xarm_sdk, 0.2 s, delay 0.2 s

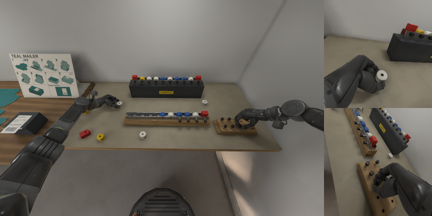R 445 -428 62, -4 4 -100, 77 64 0, 7, tips 16 35 124, 24 57 125, 6 58 125, -10 40 65, -21 39 58. L 660 303 16, 12 -73 -67, -99 -16 0, 19, tips 15 -22 125, 15 -68 126, 6 -43 74, -10 -41 66, -22 -39 60. Base. Head 0 45. Camera 92 -1 585, 68 0 -73, 0 -100 0
right.set_servo_cartesian([445.4, -428.2, 62.3, -179.9, -3.2, 129.5])
right.set_gripper_position(65)
right.move_thumb(15.7, 35.2, 124.0)
right.move_index(23.6, 57.4, 125.2)
right.move_middle(6.2, 57.8, 125.0)
right.move_ring(-9.8, 40.5, 64.6)
right.move_little(-21.1, 39.0, 58.4)
left.set_servo_cartesian([659.6, 303.1, 16.1, -179.8, -48.0, -81.1])
left.set_gripper_position(168)
left.move_thumb(15.2, -21.9, 125.0)
left.move_index(14.8, -68.3, 126.2)
left.move_middle(6.1, -43.4, 73.8)
left.move_ring(-9.8, -40.7, 65.9)
left.move_little(-21.7, -39.3, 59.5)
base.move(0.0, 0.0, 0.0)
head.move(-0.1, 44.9)

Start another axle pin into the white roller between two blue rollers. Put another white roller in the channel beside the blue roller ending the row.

right.set_servo_cartesian([445.6, -428.1, 83.0, -179.9, -3.2, 129.5])
right.set_gripper_position(0)
right.move_thumb(16.5, 51.8, 118.7)
right.move_index(22.3, 50.0, 122.7)
right.move_middle(5.8, 49.3, 121.1)
right.move_ring(-9.7, 40.4, 60.6)
right.move_little(-20.0, 39.9, 54.2)
left.set_servo_cartesian([659.6, 302.4, 20.6, -179.9, -47.9, -81.1])
left.set_gripper_position(20)
left.move_thumb(16.1, -41.4, 119.8)
left.move_index(17.2, -49.5, 119.9)
left.move_middle(6.1, -43.5, 69.7)
left.move_ring(-9.8, -40.7, 61.8)
left.move_little(-20.5, -39.3, 56.1)
base.move(0.0, 0.1, 0.0)
